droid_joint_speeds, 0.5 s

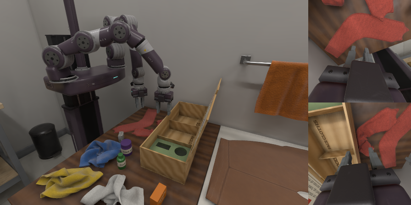R joints -32 66 -2 76 0 39 117, 487 83 142, 1 0 -100, -99 -10 -1, 54. L joints -14 -1 81 92 4 7 -26, 287 131 113, 1 -1 -100, -59 -81 1, 26. Torso joints 825. Base. Camera 813 -585 532, -46 79 -41, 87 50 -1

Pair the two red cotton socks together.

[0.04, -0.27, 0.20, 0.49, 0.02, -0.43, -0.32, 0.23, 0.46, 0.04, -0.21, -0.12, -0.04, 0.29, -1.07, 0.63, 0.000, 0.000, 0.000, 0.000]
